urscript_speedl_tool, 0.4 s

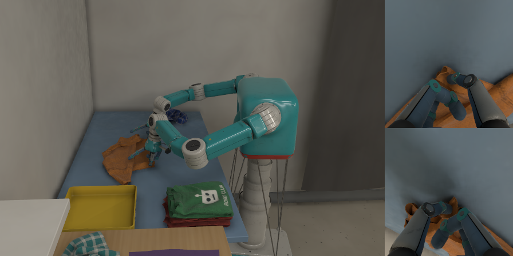R -207 771 1675, -34 94 -5, 14 0 -99, 1, tips 0 -2 119, -17 0 79, 0 13 124, -98 0 106. L -165 770 1405, -17 99 -2, 13 0 -99, 2, tips 0 4 121, -17 0 79, 0 -11 123, -98 0 106. Base. Camera 786, 2 38 92, 100 -4 0

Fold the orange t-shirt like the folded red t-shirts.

speedl(in_tool([-0.015, 0.005, -0.086, 0.00, 0.04, -0.01]), a=5) # right
rq_move(255) # right
set_thumb([0.000, 0.000, 0.000]) # right
set_index([0.000, 0.000, 0.000]) # right
set_middle([0.000, 0.000, 0.000]) # right
set_ring([0.000, 0.000, 0.000]) # right
speedl(in_tool([-0.005, 0.003, -0.086, 0.00, 0.00, 0.00]), a=5) # left
rq_move(255) # left
set_thumb([0.000, 0.002, 0.000]) # left
set_index([0.000, 0.000, 0.000]) # left
set_middle([0.000, 0.000, 0.000]) # left
set_ring([0.000, 0.000, 0.000]) # left
set_base([0.000, 0.000, 0.000])
